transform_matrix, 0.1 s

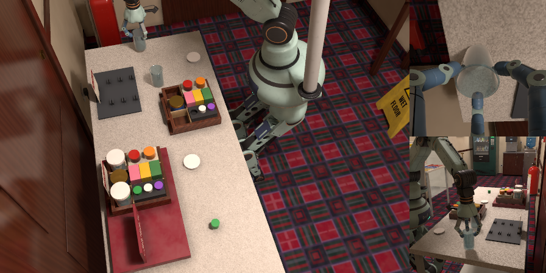R 499 -303 99, 1 0 -100, 52 85 0, 51, tips 0 -34 146, 29 17 146, -29 16 146. Base. Camera 502 1058 1260, -12 -54 -83, -97 23 0
matrix: -0.852 0.524 0.008 0.499 0.524 0.852 -0.001 -0.303 -0.007 0.004 -1.000 0.099; gripper: 0.051; thumb: 0.000 -0.034 0.146; index: 0.029 0.017 0.146; middle: -0.029 0.016 0.146
base: 0.000 0.000 0.000

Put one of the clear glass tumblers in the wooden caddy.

matrix: -0.852 0.523 0.008 0.499 0.523 0.852 0.000 -0.303 -0.007 0.004 -1.000 0.119; gripper: 0.036; thumb: 0.000 -0.024 0.143; index: 0.015 0.008 0.141; middle: -0.015 0.009 0.141
